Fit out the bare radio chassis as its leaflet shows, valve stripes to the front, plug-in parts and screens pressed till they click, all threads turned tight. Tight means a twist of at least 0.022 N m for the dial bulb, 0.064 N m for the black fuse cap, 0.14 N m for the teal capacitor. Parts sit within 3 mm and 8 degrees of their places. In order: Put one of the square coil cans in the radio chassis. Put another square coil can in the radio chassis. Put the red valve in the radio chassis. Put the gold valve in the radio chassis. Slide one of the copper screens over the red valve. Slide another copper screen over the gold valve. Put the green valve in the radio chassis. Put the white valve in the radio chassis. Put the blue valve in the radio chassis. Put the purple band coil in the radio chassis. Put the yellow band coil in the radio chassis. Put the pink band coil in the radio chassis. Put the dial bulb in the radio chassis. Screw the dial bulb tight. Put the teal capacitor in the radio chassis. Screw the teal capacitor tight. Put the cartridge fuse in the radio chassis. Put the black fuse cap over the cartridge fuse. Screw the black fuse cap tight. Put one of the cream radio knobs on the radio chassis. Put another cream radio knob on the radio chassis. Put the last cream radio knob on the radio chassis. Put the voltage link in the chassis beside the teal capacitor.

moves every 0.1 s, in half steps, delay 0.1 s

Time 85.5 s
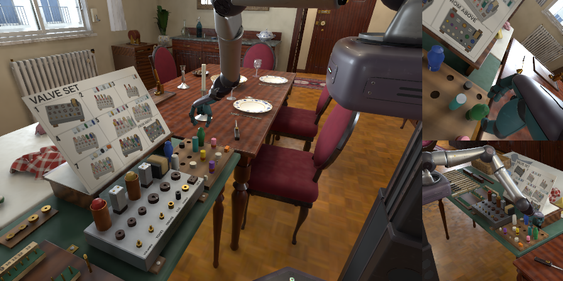C528 R491610477500600500408500539037t515520624i524572626m506573625r490540566l479539559e513493411

R501536498t500501500m500499500
R501522498t501509498i499494499m500496499r500500499l500500499
Rt500502500i500499500m500498500r499500500l501500500
R501502498t501510498i500495499m500495499r500500499l500500499
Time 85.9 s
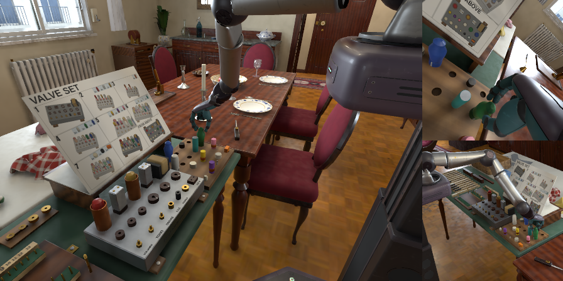C528 R491616477500600500408500539026t515526623i523566625m506569624r490540566l479539559e514499411

Rt500498501i500503500m500500501r500500501l500500501
Ri500503500m500501501
hold
Rt500502500i500497500m500497500
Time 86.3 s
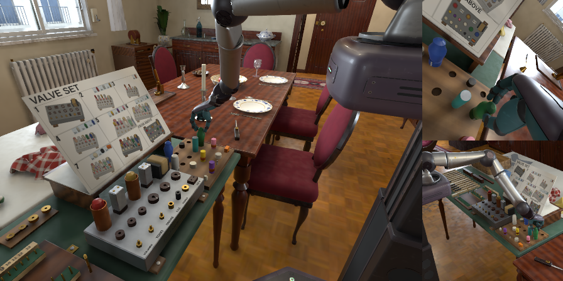C528 R491616477500600500408500539027t515526624i523568625m506568625r490540566l478539560e514499411

Rt500504500m500495500
Rt500504500i500496500m500495500
Rt500501500i500499500m500499500
Rt500506499i500498500m500497499r500500499l500500499
Rt501513496i499495498m500494497r500500497l501500497
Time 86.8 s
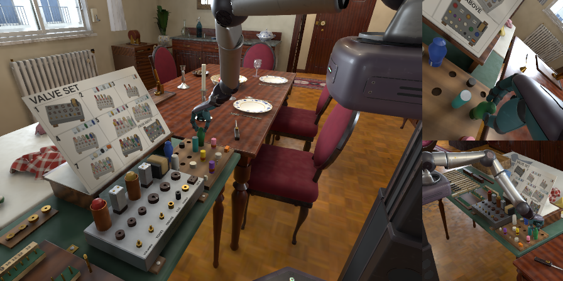C528 R491616477500600500408500539021t516529624i523564625m506564626r490540566l478539560e514499411

R503498499t500508498i500497499m500495498
R503486499t500508498i500497499r500500497l501501497
R503470499t500510497i499495499m499494498r500500497l501501497
R499446497t500512496m499493497r500500497
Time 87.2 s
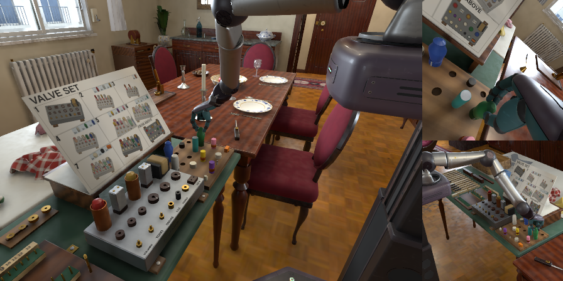C528 R492616477500600500408500539018t516531624i524563625m507564625r490540563l479539557e514499411

R499424494t501513496i499494498m499492497r500500497l500500498
R494406477i499493498m500491497r500500497l500500498
R489394456t501513496l500500498
R483404426t501514496r500501497l500501498e460408427
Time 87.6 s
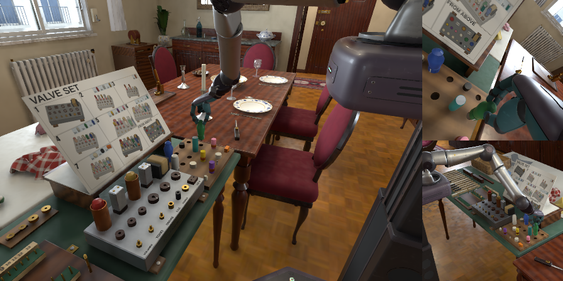C528 R491605476500600500408500539017t516532624i523563625m506564625r490540560l479540554e512490409

R475420401t501517495i499492498m500490496
R471446382t501518494i499491497m500489495
R467462374r499501499l500501499
R468476369
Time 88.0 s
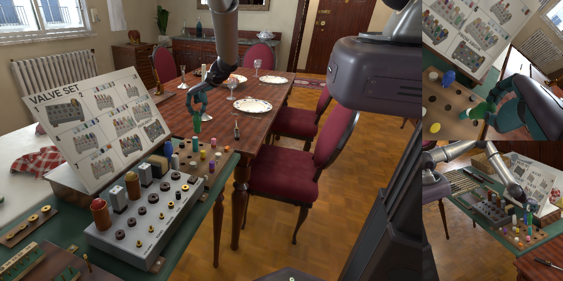C528 R488592465499600500408499539016t515532624i523563625m506564625r490541557l479541552e505475396

R466482368i499492498r500502499e475460398
R466486368e478466393
R466486368e483470389
R466486368
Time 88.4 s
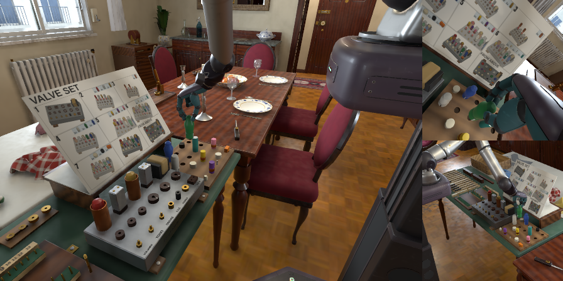C528 R482588441500600500408500539016t515532624i524562625m507564625r490543556l478542551e501467380

R468486369
R468486369
R468488369e508474392
R466494368e511482387
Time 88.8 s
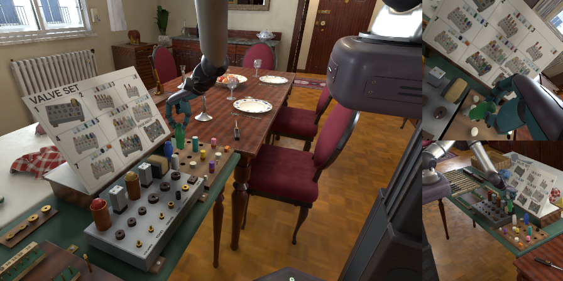C528 R476586419500600500408500539016t515532624i524562625m507564625r490543556l478542551e500462362

R468506369t502517495i499493498m499490496r499500500e513496388
R470528383e510520400
R477550405e504546416
R485562437t501515495
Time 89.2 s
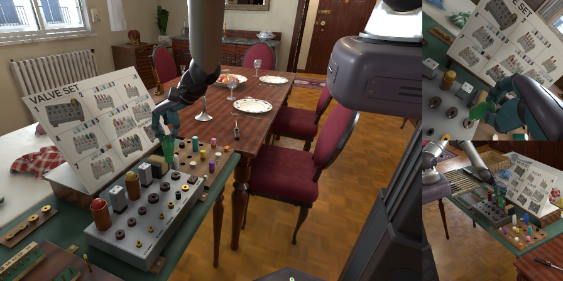C528 R470586398500600500408500539016t516532624i524562625m506564625r490543556l478542551e502460344

R493560464t501514496i499494498m499491497
R497542486t501513496
R502522497t501512496m500492497
Ri499495498
